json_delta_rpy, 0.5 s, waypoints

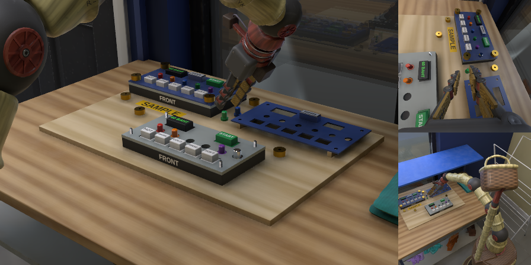R 727 425 80, 5 63 -78, 98 13 16, 25. Base. Camera -6 -603 589, 49 76 -42, 83 -55 -3

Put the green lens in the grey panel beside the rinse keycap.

{"arm": {"position": {"x": 13.2, "y": 10.9, "z": -14.3}, "rotation": {"roll": 0.8, "pitch": 9.1, "yaw": -6.7}}}
